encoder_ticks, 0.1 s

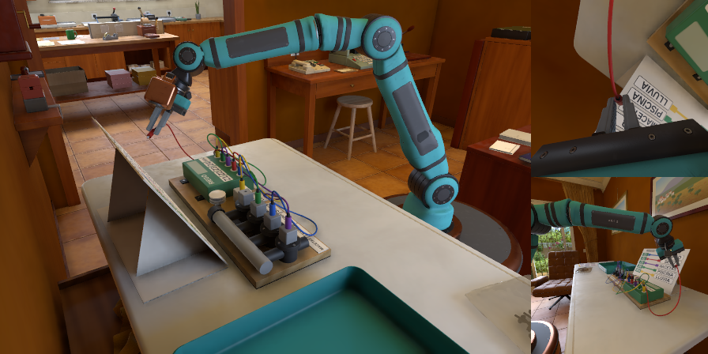R joints 8 24 76 22 49 -87, 1013 -71 193, 56 21 -80, -80 41 -45, 13. Camera 980 999 558, -24 -86 -46, -96 27 -1
2140,2322,2908,2300,2607,1056,13

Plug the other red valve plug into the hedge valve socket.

2111,2281,2949,2232,2606,976,0
